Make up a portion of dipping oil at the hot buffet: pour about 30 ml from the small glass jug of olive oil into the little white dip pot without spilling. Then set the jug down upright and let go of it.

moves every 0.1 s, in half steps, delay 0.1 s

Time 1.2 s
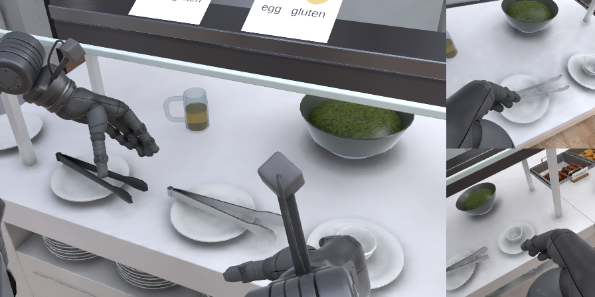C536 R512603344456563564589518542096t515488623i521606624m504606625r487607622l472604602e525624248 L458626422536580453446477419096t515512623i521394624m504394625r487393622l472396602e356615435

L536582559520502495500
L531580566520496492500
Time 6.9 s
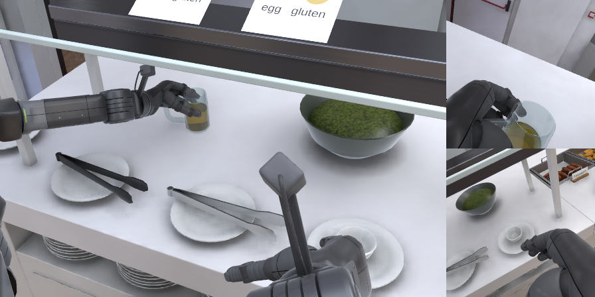C536 R512603344456563564589519542096t515488623i521606624m504606625r487607622l472604602e525624248 L477662526583554515512508401050t516488624i521423625m504423625r488426622l472411609e378624449

Lm500507499l500502500
Lt500479497
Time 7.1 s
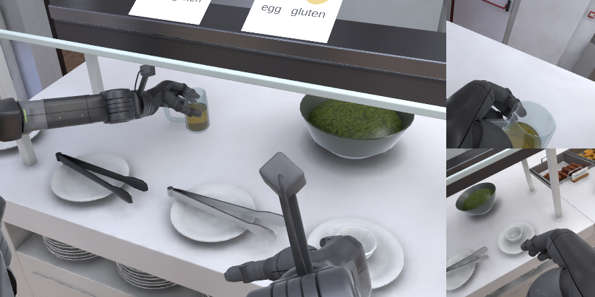C536 R512603344456563564589519542096t515488623i521606624m504606625r487607622l472604602e525624248 L477662526583554515512508401050t516488624i521423625m504423625r488426621l472411609e378624449

hold
hold
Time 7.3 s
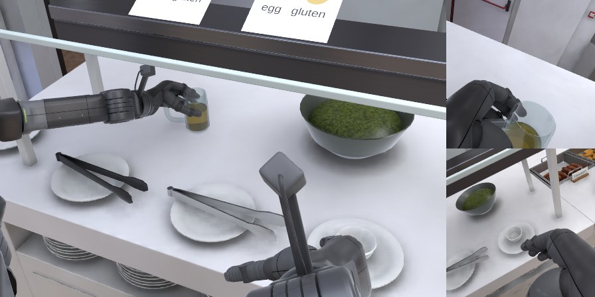C536 R512603344456563564589519542096t515488623i521606624m504606625r487607622l472604602e525624248 L477662526583554515512508401050t516488624i521423625m504423625r488426621l472413609e378624449

Ll500501500
hold
L499494496
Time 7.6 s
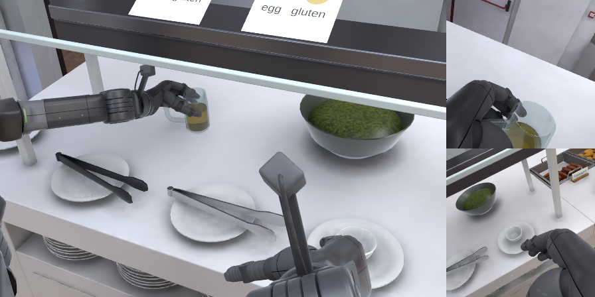C536 R512603344456563564589519542096t515488623i521606624m504606625r487607622l472604602e525624248 L477662526583554515512508401050t516488624i521423625m504423625r488426621l472414609e378624449

Ll500501500
hold
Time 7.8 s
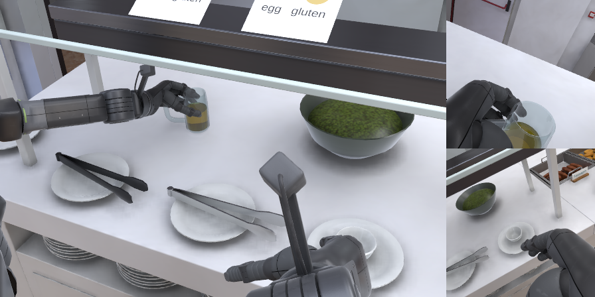C536 R512603345456563564589519542096t515488623i521606624m504606625r487607622l472604602e525624248 L477662526583554515512508401050t515488624i521423625m504423625r488426621l472414609e378624449

hold
L505478493503500500500
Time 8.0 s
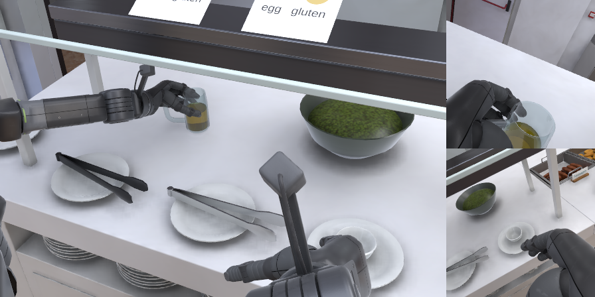C536 R512603345456563564589519542096t515488623i521606624m504606625r487607622l472604602e525624248 L477662526583554515512508401050t515488624i521423625m504423625r487426621l472415609e378624449

L509460486504502499500l500501500
L521450464501506499500
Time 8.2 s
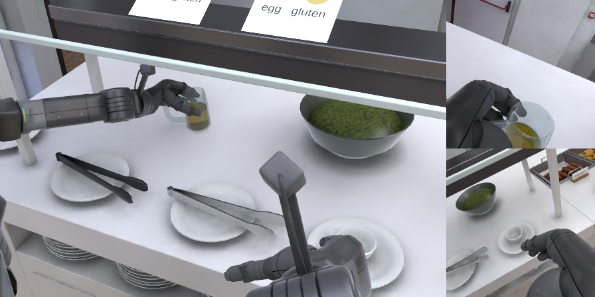C536 R512603345456563564589519542096t515488623i521606624m504606625r487607622l472604602e525624248 L478660525583553515512509401050t515488624i521423625m504423625r487426621l472415609e378624449

L529452440500508500500
L543458417500510500500
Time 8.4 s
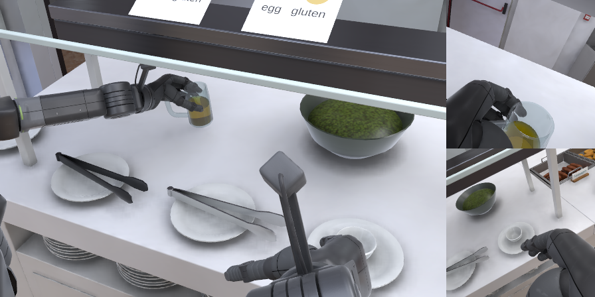C536 R512603345456563564589519542096t515488623i521606624m504606625r487607622l472604602e525624248 L480656522584553513510509401050t514488624i521423625m504423625r487426621l472416609e377624448

L550462407501512499500e494504500
L555474403500514500500e503506503
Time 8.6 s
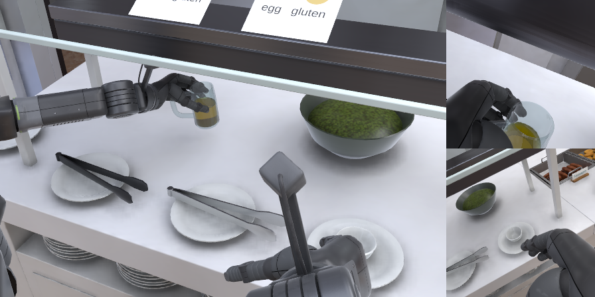C536 R512603344456563564589519542096t515488623i521606624m504606625r487607622l472604602e525624248 L484652513584553511507510401050t514488624i521423625m504423625r487426621l472416609e376623448

L558482403500514500500
R499498499 L561488401500514500500
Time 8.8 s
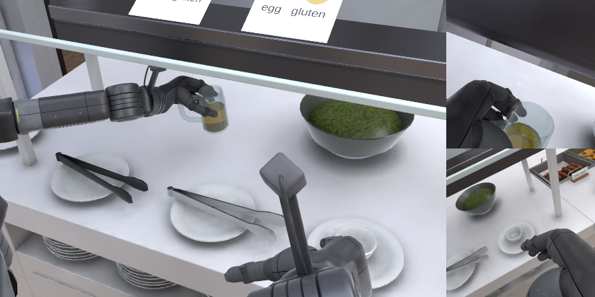C536 R512604344456563564589519542096t515488623i521606624m504606625r487607622l472604602e525624248 L488650506584553508503510401050t514488624i521423625m504423625r487426621l472416609e376624448

L562494402501512501500
L563498403505512506500
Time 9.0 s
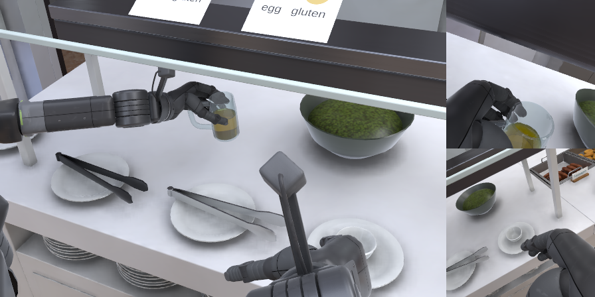C536 R512603345456563564589519542096t515488623i521606624m504606625r487607622l472604602e525624248 L496649494585553503498510401050t514488624i521423625m504423625r487426621l472416609e378624449

L565498402512512510500
L566498404516512515500t503479497i499512498l500501500
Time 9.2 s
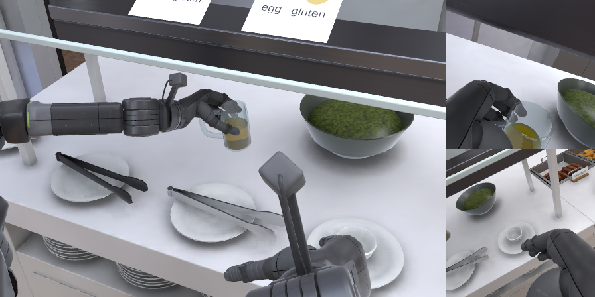C536 R512603345456563564589519542096t515488623i521606624m504606625r487607622l472604602e525624248 L502649484583555501494512401050t514488624i521423625m504423625r487426621l472416609e381624450

L566500404521512516500
L569502404523512519500e586486519
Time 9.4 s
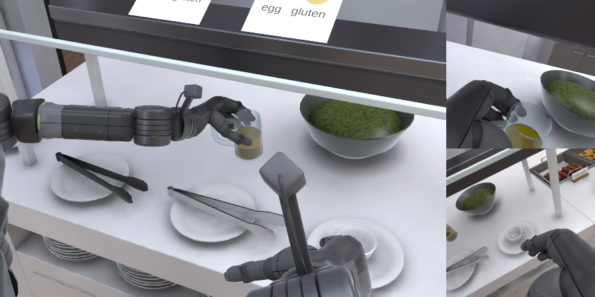C536 R512603345456563564589519542096t515488623i521606624m504606625r487607622l472604602e525624248 L509650475580559501489517402050t515488624i521423625m504423625r487427621l472417609e387623452

L570502402525512521500
L570498402527510521500
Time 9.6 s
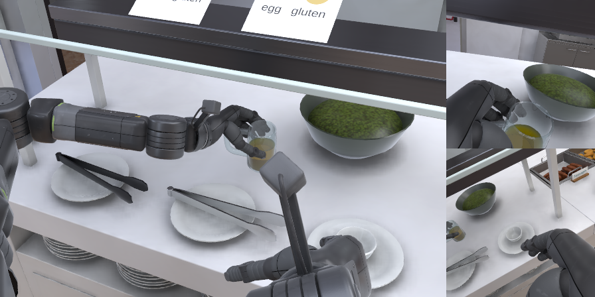C536 R512603345456563564589519542096t515488623i521606624m504606625r487607622l472604602e525624248 L516651466576564503484524404050t516488624i521423625m504423625r487427621l472417609e395622454

L568504402529510522500
L569502404530510521500e616484493
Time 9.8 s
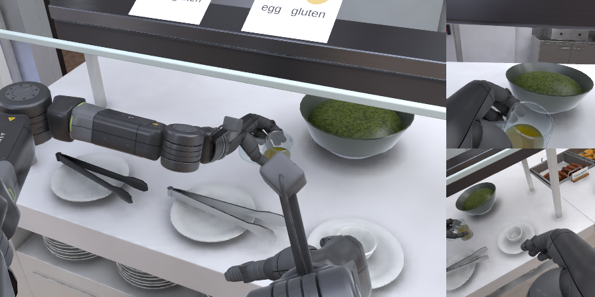C536 R512604345456563564589519542096t515488623i521606624m504606625r487607622l472604602e525624248 L523651456572569507478532408050t516488624i521423625m504423625r487427621l472417609e405621455

L570502405530510521500e619482485
L570500405532510520500e623480474
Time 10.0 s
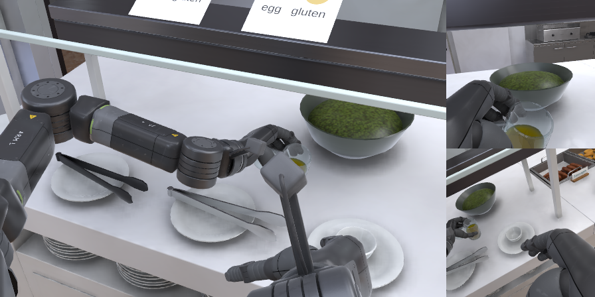C536 R512604345456563564589519542096t515488623i521606624m504606625r487607622l472604602e525624248 L530652447567574512472540412050t516488624i521423625m504423625r487427621l472417609e417619454

L569502407533510521500e622480464
L563500415532508520500t500479497l500501500e615484456
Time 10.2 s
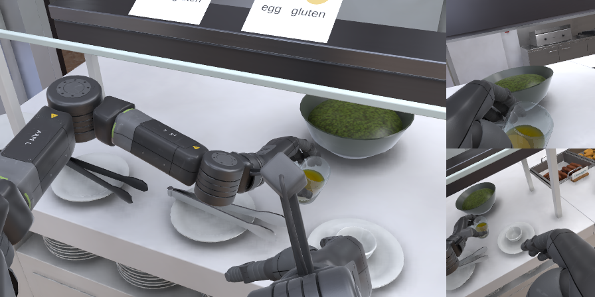C536 R512604345456563564589519542096t515488623i521606624m504606625r487607622l472604602e525624248 L537653438562577518466547418050t516488624i521423625m504423625r488428621l472417609e430618452

L554502426528506518500e598488456
L544502438522506512500e575490461
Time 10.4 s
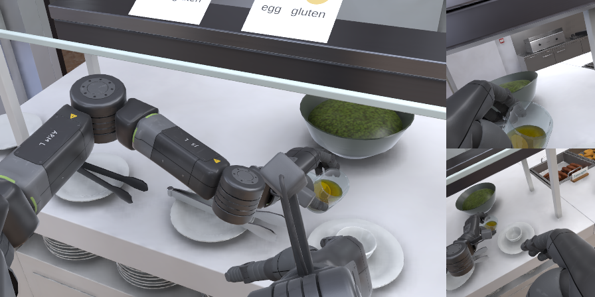C536 R512604344456563564589519542096t515488623i521606624m504606625r487607622l472604602e525624248 L543654430557578525461553425050t516488624i521423625m504423625r488428621l472418609e441616448

L532496455518504508500
L515500475510502505500
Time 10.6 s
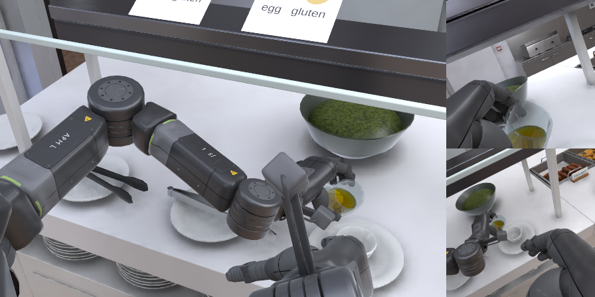C536 R512603344456563564589519542096t515488623i521606624m504606625r487607622l472604602e525624248 L547654425554578530457556429050t516488624i521424625m504423625r488428621l472418609e449615443

L505498490
L499496499
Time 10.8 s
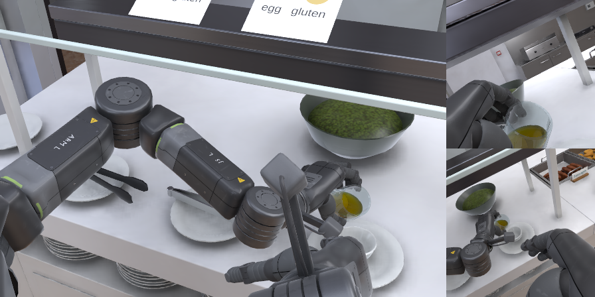C536 R512604344456563564589519542096t515488623i521606624m504606625r487607622l472604602e525624248 L549654422553578532456558431050t516488624i521424625m504423625r488428621l472418609e453614441

hold
hold
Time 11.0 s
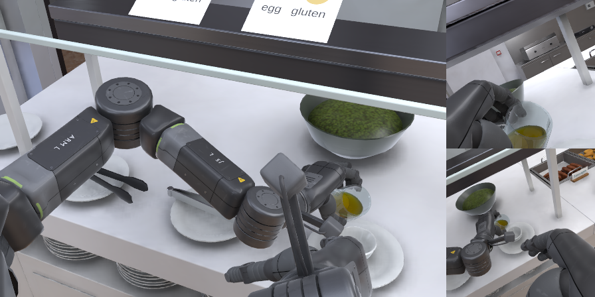C536 R512604344456563564589519542096t515488623i521606624m504606625r487607622l472604602e525624248 L549654423553578532456558431050t516488624i521424625m504423625r488428621l472418609e453614441

hold
hold
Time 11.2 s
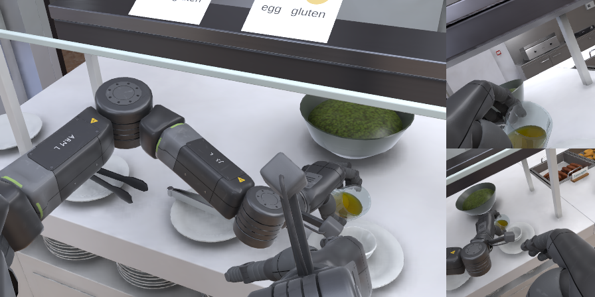C536 R512604344456563564589519542096t515488623i521606624m504606625r487607622l472604602e525624248 L549654422553578532456558431050t516488624i521424625m504423625r488428621l472418609e453614441

hold
hold
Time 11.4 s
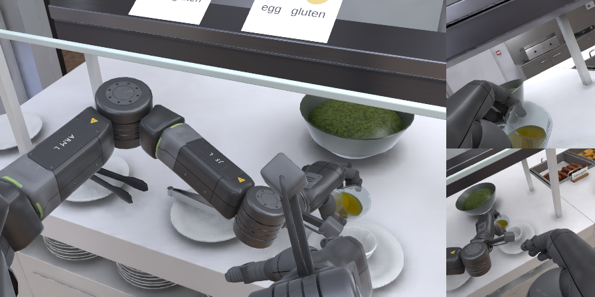C536 R512604344456563564589519542096t515488623i521606624m504606625r487607622l472604602e525624248 L549654422553578532456558431050t516488624i521424625m504423625r488428621l472418609e453614441

hold
hold
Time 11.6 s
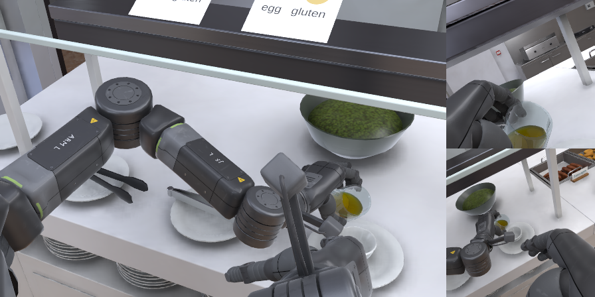C536 R512604344456563564589519542096t515488623i521606624m504606625r487607622l472604602e525624248 L549654422553578532456558431050t516488624i521424625m504423625r488428621l472418609e453614441

hold
L493498498508496509500t501474496i500514498m500508498r500502500l500501500
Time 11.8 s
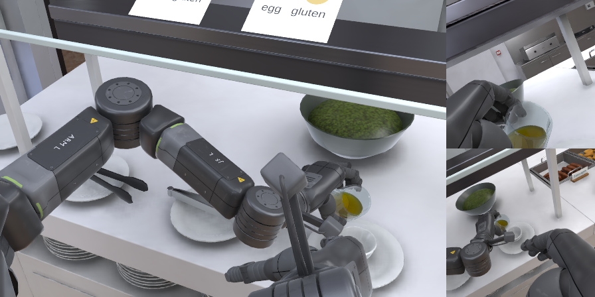C536 R512604344456563564589519542096t515488623i521606624m504606625r487607622l472604602e525624248 L549654422553578532456558431050t516488624i521424625m504423625r488428621l472418609e453614441

L489498497518492516500t501471495i500516498m500509498
L486498494523490522500t501471494i500516497l500502500
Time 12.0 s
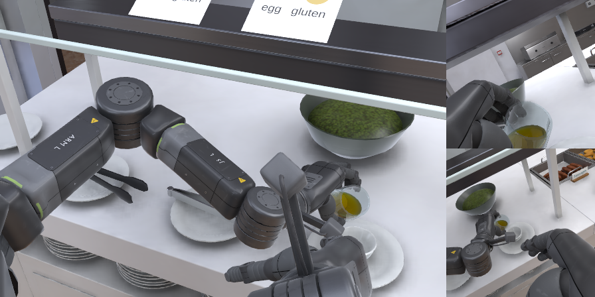C536 R512604344456563564589519542096t515488623i521606624m504606625r487607622l472604602e525624248 L548654423552579533456558431050t516488624i521424625m504424625r488428621l472418609e454614440

L488500492525490524500t501470494r500502500
L492502494522492521500i499517497m501510498
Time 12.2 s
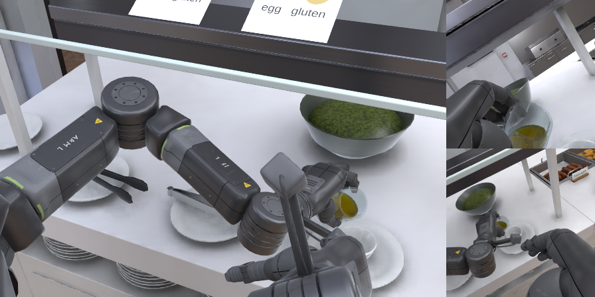C536 R512604344456563564589519542096t515488623i521606624m504606625r487607622l472604602e525624248 L546655423543580543453560435049t516488624i521424625m504424625r487429621l472420609e457613438

L496502496516494515500l500502500
L497502497508496509500
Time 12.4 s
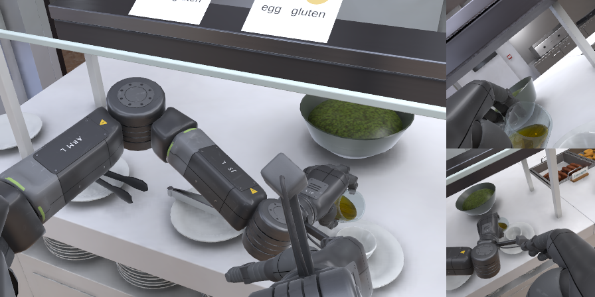C536 R512604344456563564589519542096t515488623i521606624m504606625r487607622l472604602e525624248 L546655422536579550450561439049t516488625i521424625m504424626r487429621l472420609e459612436

hold
Lt501469493m500510497r500503500l501502500
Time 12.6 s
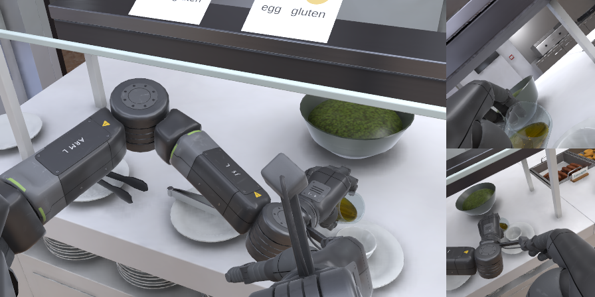C536 R512604344456563564589519542096t515488623i521606624m504606625r487607622l472604602e525624248 L546656422533579552450561439049t516488625i521424626m504424626r487429621l472422609e461612435

hold
hold
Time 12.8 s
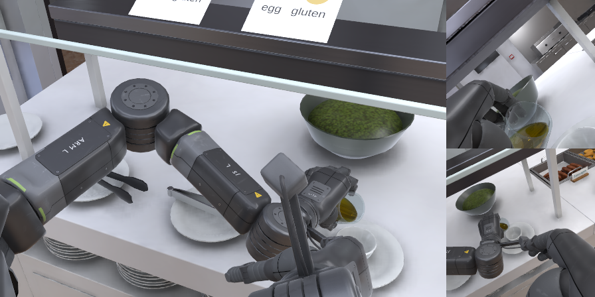C536 R512604344456563564589519542096t515488623i521606624m504606625r487607622l472604602e525624248 L546656422533579552450561439049t516488624i521424626m504424626r487430621l473423609e461612435

hold
Li500518496m500511497r501504499l500501500
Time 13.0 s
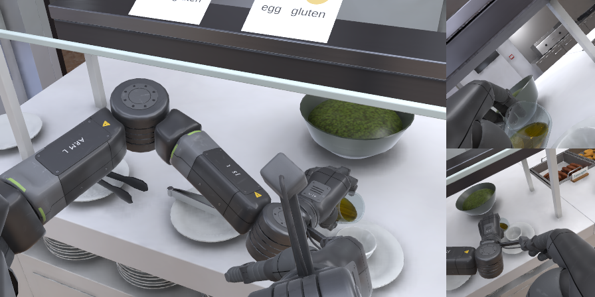C536 R512604344456563564589519542096t515488623i521606624m504606625r487607622l472604602e525624248 L546656422533579552450561439049t517488624i521424626m504424626r487430622l473423609e461612435

hold
hold
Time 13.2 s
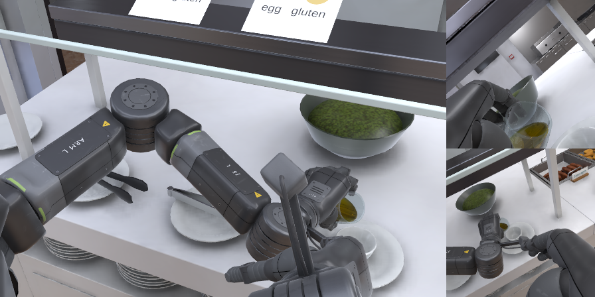C536 R512604344456563564589519542096t515488623i521606624m504606625r487607622l472604602e525624248 L546656422533579552450561439049t517488624i521424626m504424626r487430622l473424609e461612435

hold
hold
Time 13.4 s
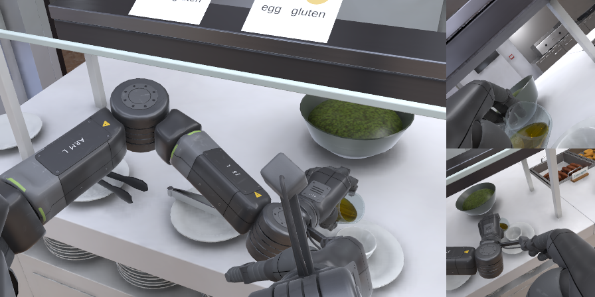C536 R512604344456563564589519542096t515488623i521606624m504606625r487607622l472604602e525624248 L546656422533579552450561439049t517488624i521424625m503425626r488430621l473424609e461612435

hold
hold
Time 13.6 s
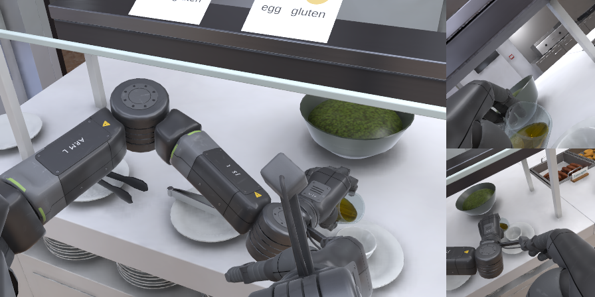C536 R512604344456563564589519542096t515488623i521606624m504606625r487607622l472604602e525624248 L546656422533579552450561439049t517488624i521424625m503425626r488430621l473424609e461612435

hold
hold
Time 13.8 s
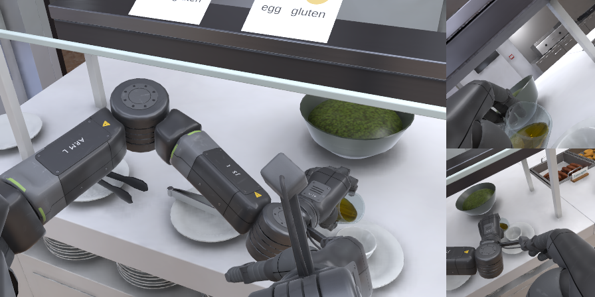C536 R512604344456563564589519542096t515488623i521606624m504606625r487607622l472604602e525624248 L546656422533579552450561439049t517488624i521424625m503425626r488430621l473424609e461612435

L497498497507500505500e507494493
L499498496511498506500e513492488
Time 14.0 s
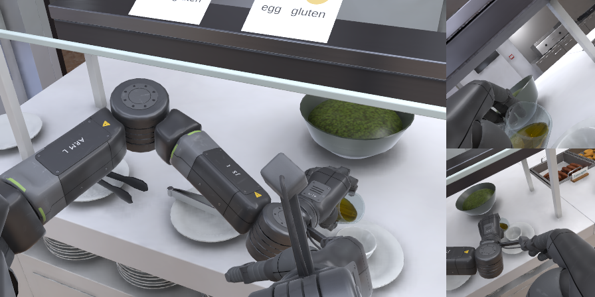C536 R512604344456563564589519542096t515488623i521606624m504606625r487607622l472604602e525624248 L546656422533579552450561439049t517488624i521424625m503425626r488430621l473424609e461612435

L499500496514498509500
L499500496514500509500
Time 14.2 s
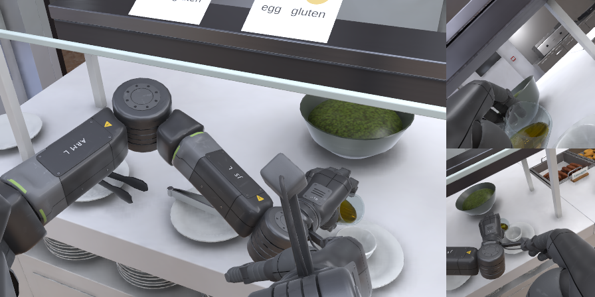C536 R512604344456563564589519542096t515488623i521606624m504606625r487607622l472604602e525624248 L546656422531578555449562441049t517488624i521424625m503425626r488430621l473424609e462611434

L499502496517500509500
L499498496517500509500
